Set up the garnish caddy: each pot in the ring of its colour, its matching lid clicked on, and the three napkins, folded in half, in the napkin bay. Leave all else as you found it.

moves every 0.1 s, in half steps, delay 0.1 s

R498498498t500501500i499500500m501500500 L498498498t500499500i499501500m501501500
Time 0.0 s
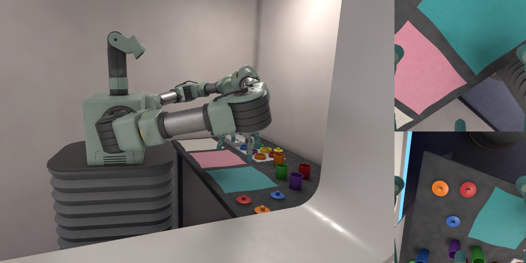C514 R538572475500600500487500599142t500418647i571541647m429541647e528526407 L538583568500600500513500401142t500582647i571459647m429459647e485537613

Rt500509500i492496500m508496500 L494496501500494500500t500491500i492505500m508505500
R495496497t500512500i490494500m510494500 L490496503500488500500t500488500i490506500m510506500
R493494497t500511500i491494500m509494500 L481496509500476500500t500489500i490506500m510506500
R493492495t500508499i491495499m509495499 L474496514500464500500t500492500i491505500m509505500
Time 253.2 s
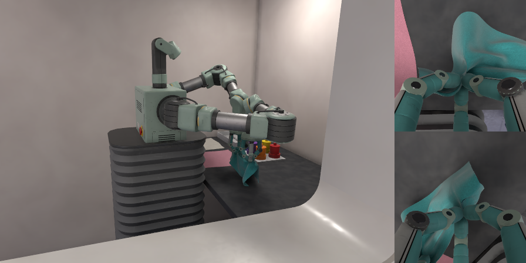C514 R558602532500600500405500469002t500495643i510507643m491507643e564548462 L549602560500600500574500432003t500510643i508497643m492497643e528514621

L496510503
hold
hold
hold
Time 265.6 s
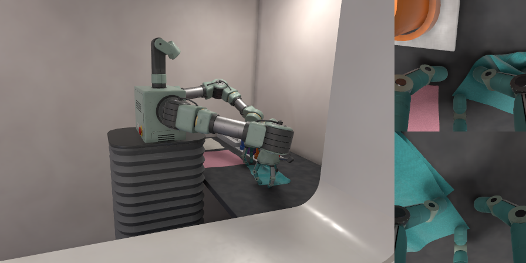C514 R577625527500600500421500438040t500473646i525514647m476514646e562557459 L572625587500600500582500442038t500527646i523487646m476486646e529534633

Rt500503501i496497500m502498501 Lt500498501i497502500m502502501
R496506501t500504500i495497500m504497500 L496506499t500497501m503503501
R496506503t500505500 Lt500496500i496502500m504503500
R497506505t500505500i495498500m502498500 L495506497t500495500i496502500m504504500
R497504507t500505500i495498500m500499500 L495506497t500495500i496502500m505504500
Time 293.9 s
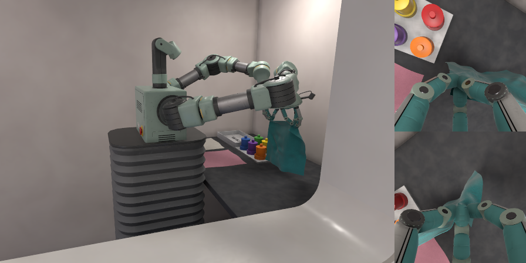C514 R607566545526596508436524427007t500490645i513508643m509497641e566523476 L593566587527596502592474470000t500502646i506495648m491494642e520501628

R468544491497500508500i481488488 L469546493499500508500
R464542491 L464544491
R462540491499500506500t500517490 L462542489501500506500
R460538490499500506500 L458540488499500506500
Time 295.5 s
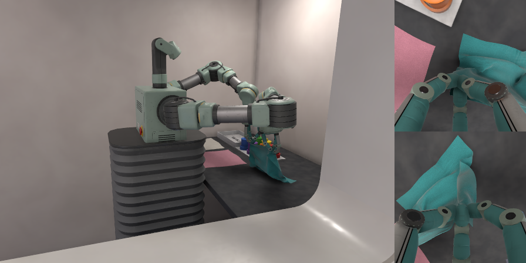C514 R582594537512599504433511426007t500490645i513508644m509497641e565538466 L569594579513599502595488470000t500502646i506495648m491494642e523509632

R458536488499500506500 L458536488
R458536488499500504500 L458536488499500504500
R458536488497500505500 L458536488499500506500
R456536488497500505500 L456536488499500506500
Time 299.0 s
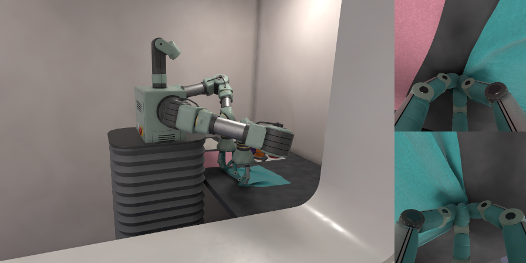C514 R549625527500600500432500426007t500490645i513508644m509497641e561559458 L536624569500600500596500471000t500502646i506494649m491494643e530527627

Rt500516490m515489485 L496500503t500480487i471519475m516510489
R496496499t500508495i489493493m503496494 L494500503t500491492i481513484m508505494
R493496497t500491500i504501500m481509504 L490500503t500513500i503501495m494497501
R491496495t500479502i514508503m464518506 L488498504t500530502i519491498m484491504
R491498495t500477502i517508503m465518506 L488498504t500526501i523489499m482489505
R491498495m471516503 L490498503t500519501i519489502
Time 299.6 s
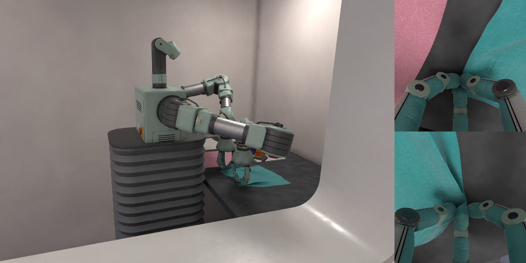C514 R548625526500600500433500426012t500481645i516510644m497502643e561559458 L535624569500600500596500471010t500513646i508495645m487492643e530527628

R493498495t500494501i507503501m487507501 L490498503t500506500i509495501m494496501
R493498495i502501500m495503500 L490498503t500502500m498499500
R491498493t500501500 L488498504
R491500493m501500500 L488498504
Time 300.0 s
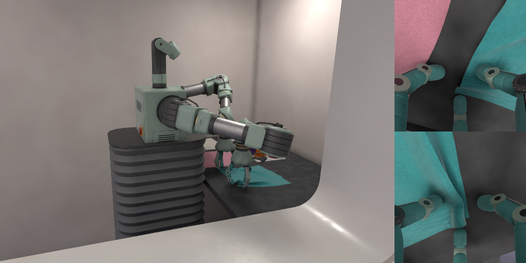C514 R548625525500600500432500426051t500466647i529516647m471517646e560559457 L534624569500600500596500471046t500531647i526485647m473484647e530527628

R491500493 L488500504
R491502495 L488502504
R491502495 L488502504
R491504495 L488502504
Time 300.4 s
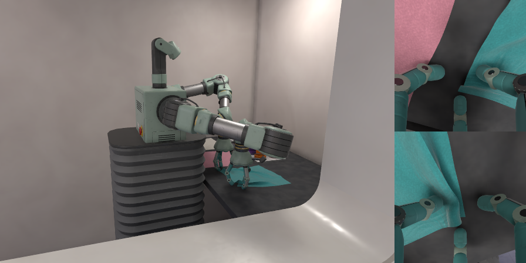C514 R547625524500600500432500426050t500467647i529516646m472517646e560559456 L532625570500600500596500471046t500531647i527485647m473484647e530527629

R491504493 L488502504
R491502493t500501500 L488502504
R491502491t500502500 L490500501
R491502493i500501501 L492500501
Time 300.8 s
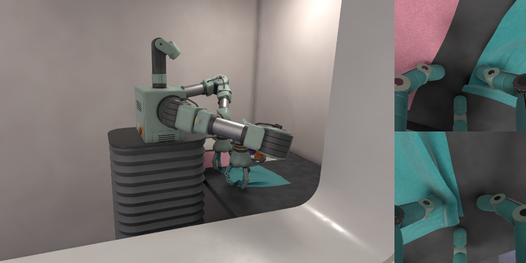C514 R546625523500600501433501426051t500465647i529516646m472516646e559559455 L531625570500600500596500471046t500531647i527485647m473484647e530528629

Rt500504500 Lt500499500
Rt500505499
Rt500505499
Rt500505499 L496502501t500498500
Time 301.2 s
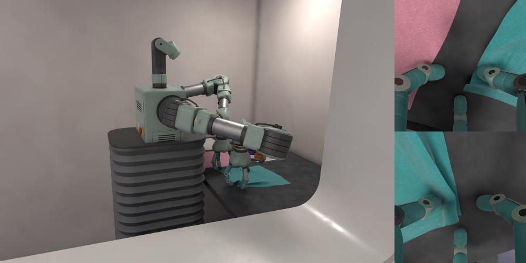C514 R546625523500600501433501426051t500465647i528515646m472516646e559559454 L531625570501600500596500471047t500532647i527485647m473484647e530528629

Rt500504499
Ri501503501
Rt500502500
Rt500499501i501504501
Rt500497501m499501501 Lt500498499
Ri501505501
Lt500497499
R496500499t500496501 L496500501
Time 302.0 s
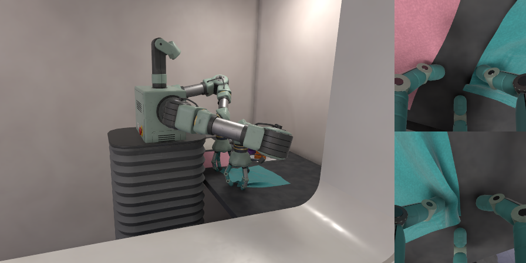C514 R545625522500600500433500426047t500469646i528516646m472516647e559559454 L531625570501600500596500471045t500530646i527485647m473485646e530528629

R496494501 L496494501t500500501i500499500
R496486501t500496500 L496488503t500501501
R498476500t500497500i501503500 L496478503
R498472502t500500499i500499500 L498478502t500501500
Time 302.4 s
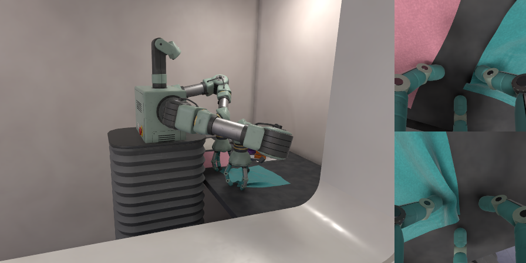C514 R545625522500600500432500426052t500465647i529519647m471517647e559559454 L530625570500600500596500471045t500530647i527484647m473485646e530528629

Rt500502500i500498500
Ri500497500 L498492500
R496496501m500500499
hold
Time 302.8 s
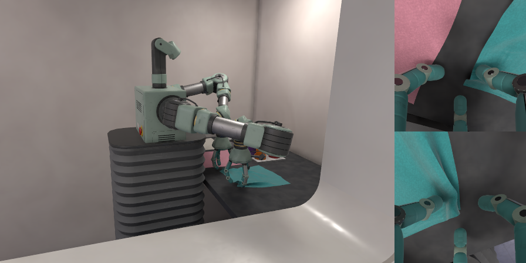C514 R545622522500600500432500426051t500467647i529517647m471517647e559557454 L530622571500600500596500471046t500531647i527484647m473485646e529526630

hold
R500492500t500492500i506504500m493504500 L498492502t500508500i507496500m493496500
R504486501t500485500i512507500m487507501 L500486502t500517500i514492500m486492500
R510476502 L505478503i514492500m486492500
R514470502m492504500 L507474505
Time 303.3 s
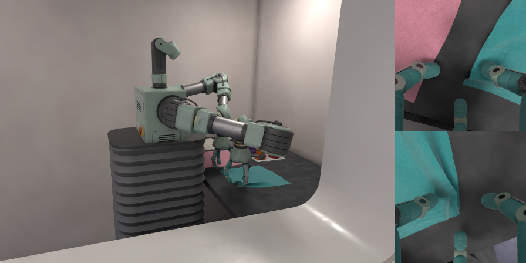C514 R546621522499600500433500426068t500457647i536521647m464521647e559557454 L531621571500600500596500470065t500542647i535480647m465480647e529525630

R524464500498500498500 L515468508500498500500
R534462499 L520464509
R544468498498500498500 L528466510502496502500
R548474497496500499500 L532470511
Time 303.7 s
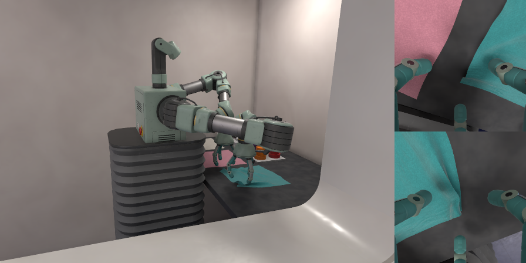C514 R550615522500600499433499426079t500452647i541524647m459524647e559553453 L534616572500600500596500471079t500548647i541476647m459476647e528522631

R552482496495500497500 L537476515504496501500
R554486496493500497500 L541482516504496501500
R556488496 L543486518506494501500
R554488496494500499500 L543488518506494501500
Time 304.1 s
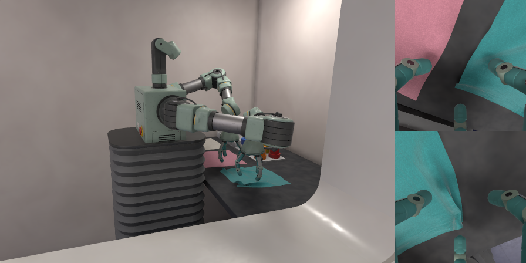C514 R560613521501600497433498426079t500452647i541524647m458524647e559550453 L540613574499600502596502474080t500548647i541476647m459476647e527519632

R554488496493500497500 L541488516506496501500
R554488496 L541488516506496501500
R548490497495500497500 L537490515504496501500
R542490498496500499500 L532490513504496501500
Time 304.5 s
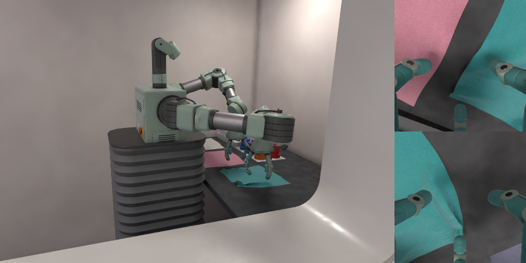C514 R569611520502600494432497426079t500452647i541524647m458524647e560547454 L548611577498600506597504476080t500548647i541476647m459476647e527518631

R532492499 L524492511
R522494499498500498500 L517494508502498500500
R512496500
hold
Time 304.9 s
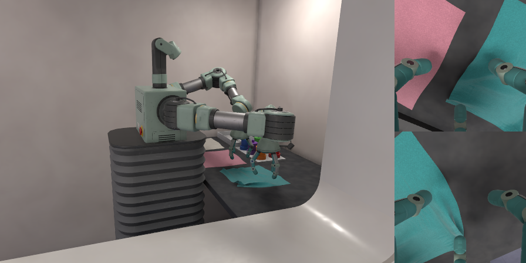C514 R575611519502600492432496426079t500452647i541524647m458524647e561546455 L552610578497600508597505478080t500548647i541476647m459476647e527518630

hold
R498496500
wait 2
R496502501 L498502502
R496508501500504500500 L496508503
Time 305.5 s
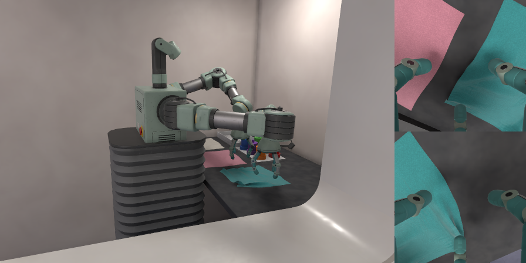C514 R575610519503600492432496426079t500452647i541524647m458524647e561546455 L552610578497600508598504478080t500548647i541476647m459476647e527518629

R494518501500508500500 L496518503502500500500
R494526499500510500500 L496526501
R494536499500514500500 L496536501
R493540497500516500500 L496542501
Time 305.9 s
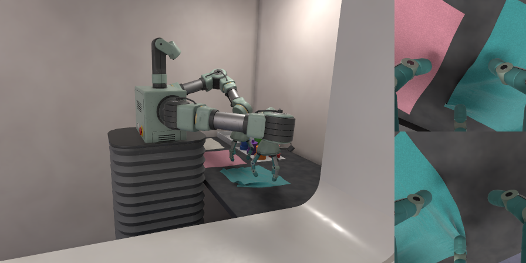C514 R575614519502600492430496429079t500452647i541524647m458524647e561547455 L552614578497600508597505478080t500548647i541476647m459476647e528520629

R492540499500516500500 L496542501
R492536499500514500500 L498536500
R494528499500512498500 L496528503
R494520499500508498500 L496520503
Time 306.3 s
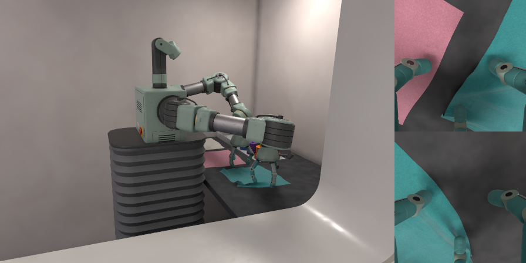C514 R574621519501600492424496436079t500452647i541524647m458524647e560552455 L552621578497600509597505478080t500548647i541476647m459476647e529525628

R496510501500506500500 L496512501
hold
L498500500
hold
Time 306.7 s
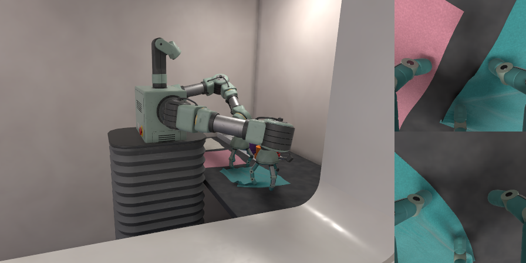C514 R574623519501600492421496438079t500452647i541524647m458524647e560554455 L552623578497600509598505478080t500548647i541476647m459476647e530527628

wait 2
R496498501 L496498503
R496502501 L496502503
R496504501 L496504503
R498506500 L496506501
R498506500 L498506500
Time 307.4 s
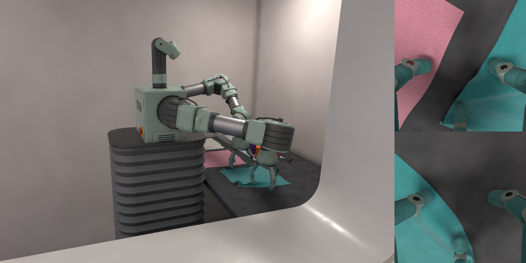C514 R574624519501600492421496438079t500452647i541524647m458524647e560554455 L552624578497600509598505478080t500548647i541476647m459476647e530527628

R498506500 L498506500
R498504500 L498506502
R498504500 L496504503
L496506503
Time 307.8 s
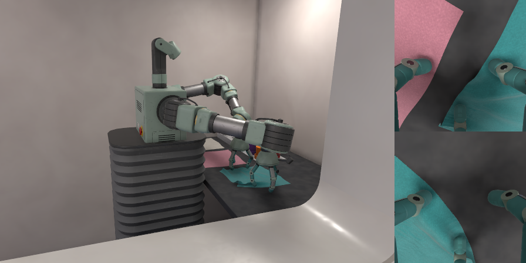C514 R574625519501600492421495438079t500452647i541524647m459524646e560555455 L552625578497600508598505478080t500548647i541476647m459476646e530528628

Rm500501500
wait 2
Rt500505500i496497500m504498501 Lt500495500i496503500m504503501
R496504503 L498504500
R497504505t500505500i496497500 L498504498i496503500
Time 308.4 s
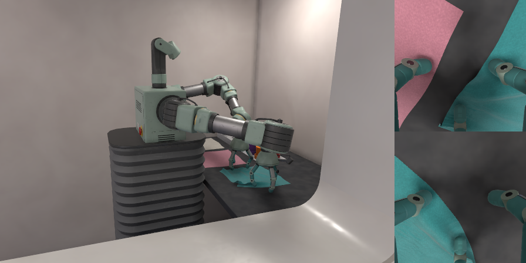C514 R574625519501600492421496438078t500453647i540523647m459524646e560555455 L552625578498600508598504478079t500547647i541476647m459476646e530528628

R497504505498500498500t500505500i495497499m504497500 L499504496t500495500i496502500m504503500
R499504506t500505500i495498500m504497500 L499506496t500495500i495502500m504503500
R499504506t500505500i495498500 L499506496t500495500i495502500m500501500
R497504507t500505500i496498500 L499504496t500495500i496503500
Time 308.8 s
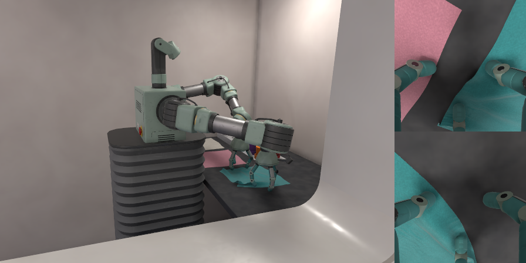C514 R574625519501600492421496439070t500457647i535520647m461524646e560555456 L553625578497600508598504478071t500543647i536479647m461475647e530529628

R497504507t500505500i495497500 L499504494t500495500i496503500
R497504507t500505500i495497500 Lt500495500i496503500
R497504508t500506500i495497500m502494501 L497506492t500494500i495502500
R497504508i495497500m498497501 L497506492i495502500
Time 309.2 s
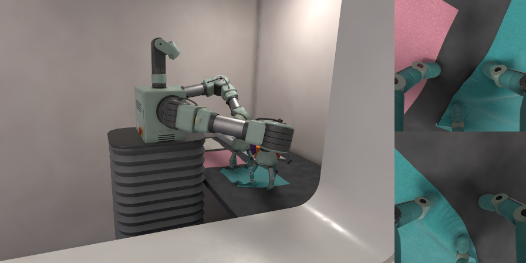C514 R574625520501600492421496438062t500461647i529517647m463526646e561555457 L553625577498600508598504479065t500539647i531482647m462474646e531529627

R497504508t500506500i495497500 L497506492t500494500i495502500
R497504508t500506500i495497500 L497504492t500494500i496503500
Rt500506500i495497500m496496500 L497506492t500494500i496503500
R495504507t500506500i495497500 L497506492t500494500i496503500
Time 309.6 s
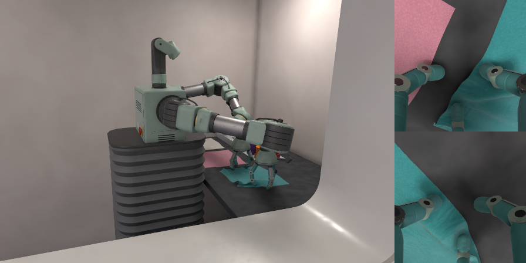C514 R574625521501600492421496438054t500466647i524514647m465526646e561555458 L554625576498600508598504479058t500535647i526485647m463474646e531529626

R493504507t500506500i495497500 L497506492t500494500i495503500
R493504507t500506500i495497500 L495506493t500494500i495503500
R493504507t500507500i495497500 L495504493t500494500i495503500
R493504507t500507500i495497500 L495506493t500496500i495503500
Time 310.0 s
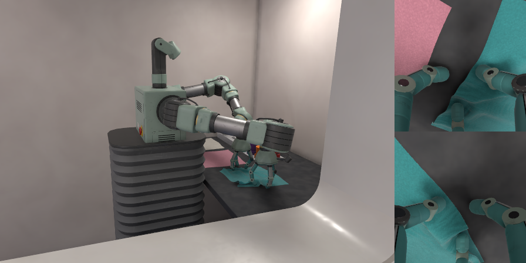C514 R574625522502600492421496438046t500471647i518511647m464524646e562555458 L554625575498600508598504479050t500530647i521488647m463474646e531529625

R493504507t500507499i495497500 L495506493t500499500i495503500
R493504507t500507499i495497500 L495506493i495503500
R493504507t500507499i495497500 L495504491i495503500
R495504507t500506500i495497500 L497504490t500501500i495503500
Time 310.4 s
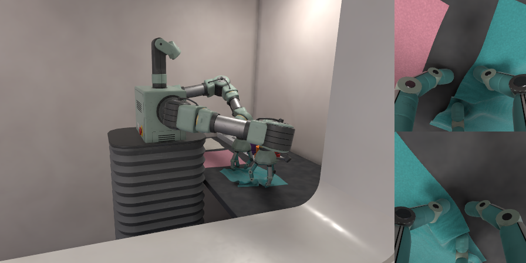C514 R574625523502600492421496438037t500478647i513507647m465524646e562555459 L554625575498600509598504479044t500528647i515491647m464475646e531529624

Rt500505500i495497500 Li495503500
Rt500505500i495497499 L495506497500500500500t500501500i495503500
Rt500506499i494497499 Li495503500
Rt500506499i495497499 L496504499i495503500
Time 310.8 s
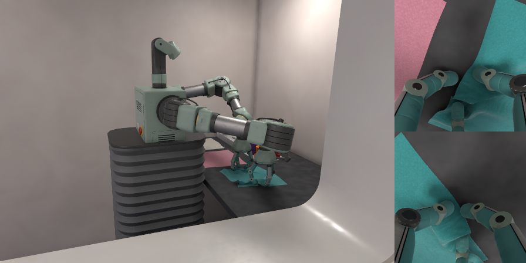C514 R574625524502600492421496438029t500483647i507504647m465524646e562556460 L554625574498600509598504479038t500527646i510494647m465475646e532529624

Rt500506499i496497500 Li494503499
Rt500505500i496497500 Li494503499
Rt500505500i497498500 Li495503499
R496504501t500505500 Lt500493498i491505494m508509499
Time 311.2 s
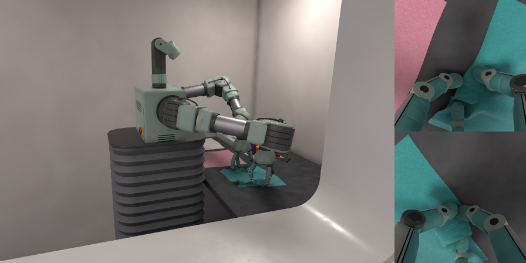C514 R573625524501600492421496438021t500488647i503502647m466523645e562556460 L554625574498600508598504479034t500527646i504498647m465475646e532529624

Rt500506499 Lt500484494i483510486m519515495
Rt500505497i494496496m503495500 L496506499t500478490i478513479m527520490
R494504499t500513493i484489489m515489497 Lt500482492i482510484m524516490
Rt500520487i476484479m525483492 Lt500488496i489507493m514509494
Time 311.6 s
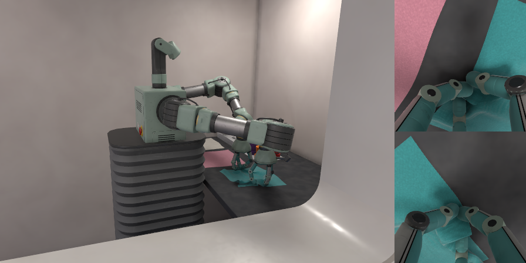C514 R574625524502600492421496438021t500490648i501503648m464523646e563556460 L554626573497600508598504479018t500514641i488506635m479487642e532530623

Rt500522486i475482476m527483490 Li497502501m506504498
Rt500521487i479482478 L498498500t500494499i500501503m504503499
Rt500518489i489487487m513492494 Lt500492497i501500501m506505498
Rt500512493i500494499m507495497 Lt500489496m509506497
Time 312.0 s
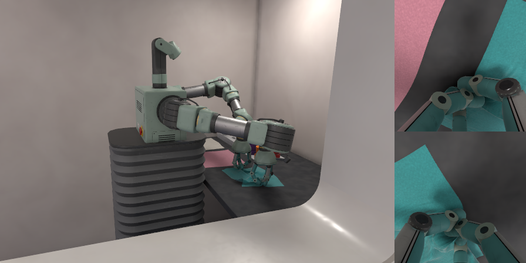C514 R573626524501600491421496438012t500502641i478494630m485510640e563556460 L554626573497600509598504479011t500505640i479512630m490493638e532530623

Rt500511494i503496502m505495498 Lt500488495i500500499m510507496
Rt500512493m506495497 Lt500488495m510508495
Rt500513493i502496500m508493496 Lt500487494m511509494
Rt500513493m509493496 Lm511511493
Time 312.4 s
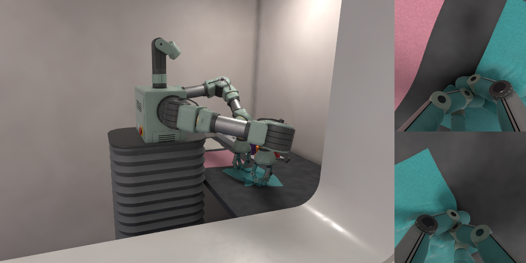C514 R573626524501600491421496438015t500505641i477492630m487510640e563556460 L554626573498600509598504479009t500502642i479512629m492491640e532530623

Lt500488493i500500501m512512493
Lt500488493m512512492
Rm509492495
Rt500513491 Lt500488492m512512491
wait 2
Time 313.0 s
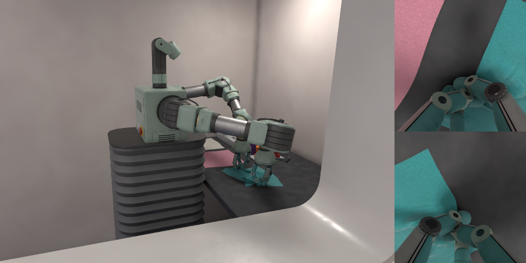C514 R573626524501600491421496438016t500507642i477493630m487510641e563556460 L554626573498600509598504479009t500499643i479512630m493491641e532530623

R498494500 L496496503
R498492500 L496492503
R498486500 L496486503
R498482500 L496482501
R498476500 L496476501
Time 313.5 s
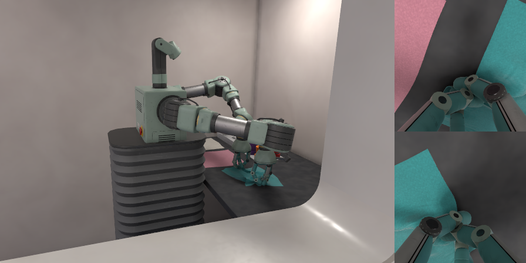C514 R573625524501600491421495439016t500507642i477493630m487510641e563555460 L554625573498600509598504479009t500499643i479512630m493491641e532529623

R498472500 L496474503
R498468500 L496470503
R498468500 L497470505
R498470500 L496472503
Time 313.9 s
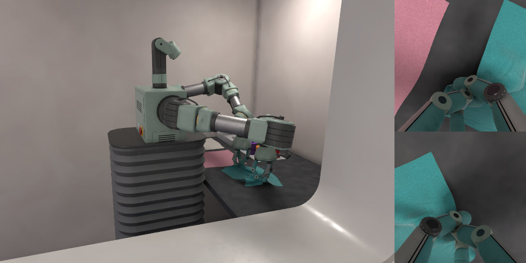C514 R573621524501600491421496439016t500507642i477493630m487510641e563553460 L554621574498600509598504478009t500499643i479512630m493490641e531527624

R496476501 L498476502
R496480501 L498480502
R498484500 L498484502
hold
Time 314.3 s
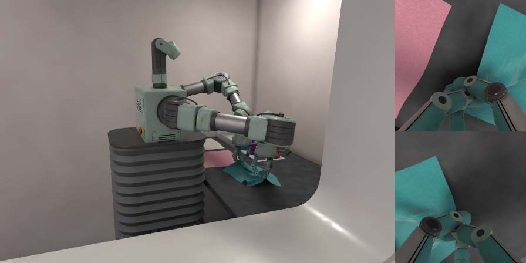C514 R573617523501600491421496438016t500507642i477493630m487510641e563551460 L554618574498600509598504479009t500499643i478512630m493490641e530524625

R498494500 L496494501
hold
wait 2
R496492501500498500500 L498492502
R496484501 L498484502
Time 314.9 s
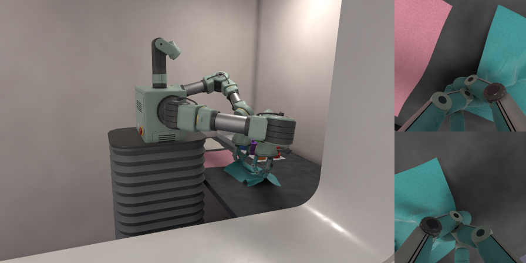C514 R573616523501600491421496438016t500507642i477493630m487510641e563550459 L554617574498600509598504479009t500499643i479512630m493490641e530523625

R498474500500496500500 L501474504
R498466500500496500500 L501466504
R498458502500494500500 L503458506
R498450502500494500500 L503450506
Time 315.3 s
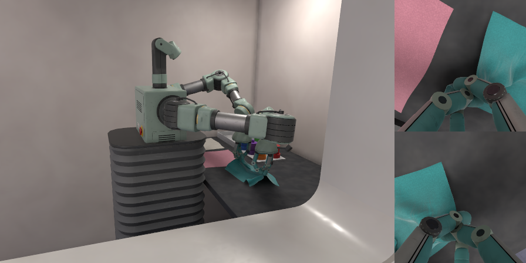C514 R573613523501600491423496437016t500507642i477493630m487510641e563548459 L554613574498600509598504479009t500499643i479512630m493490641e529521625

R500446500500492500500 L503444508
R500442500500492500500 L503442508
R500442500500492500500 L503442508
R498442500500494500500 L505442507
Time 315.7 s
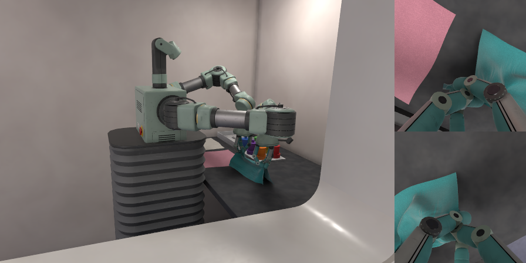C514 R574604523502600492425496434016t500507642i477493630m487510641e562544459 L555604575498600509598504479009t500499643i479512630m493490641e527516626

R500442500500492500500 L505442507
R500444500 L505442507
R498450500500494500500 L503448506
R498456502500494498500 L501454504
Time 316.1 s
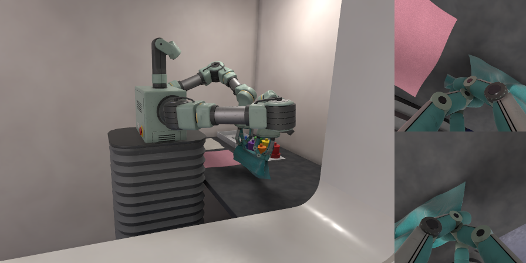C514 R574595523502600492428496431016t500507642i477493630m487510641e562538459 L557595576498600509598504478009t500499643i478512630m493490641e525510627

R498464502 L501464504
R498472502498496500500 L501472504
R498482500
hold
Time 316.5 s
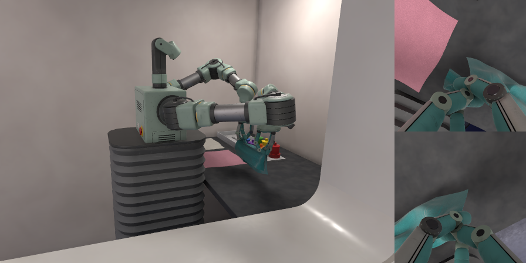C514 R574590523502600492430496429016t500507642i477493630m487510641e562534459 L557590577498600509598504479009t500499643i479512630m493490641e523506627

hold
hold
hold
hold
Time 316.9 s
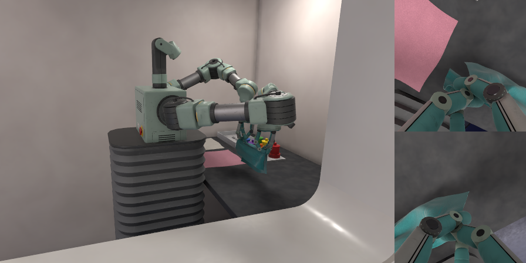C514 R574589523502600491430495429016t500507642i477493630m487510641e562533459 L557589577498600509598504479009t500499643i479512630m493490641e523506627

hold
hold
hold
hold
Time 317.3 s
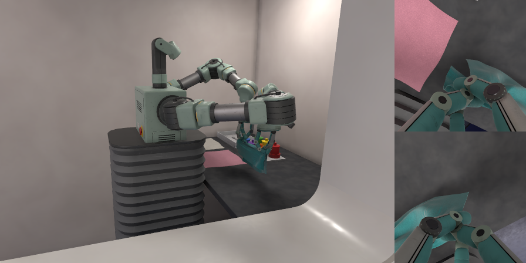C514 R574589523502600491430495429016t500507642i477493630m487510641e562533459 L557589577498600509598504479009t500499643i479512630m493490641e523506627

hold
hold
hold
hold
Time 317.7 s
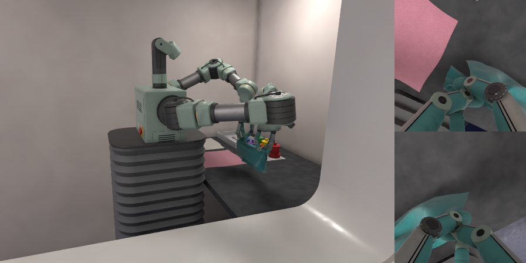C514 R574589523502600491430495429016t500507642i477493630m487510641e562533459 L557589577498600509598504479009t500499643i478512630m493490641e523506627

hold
hold
hold
hold
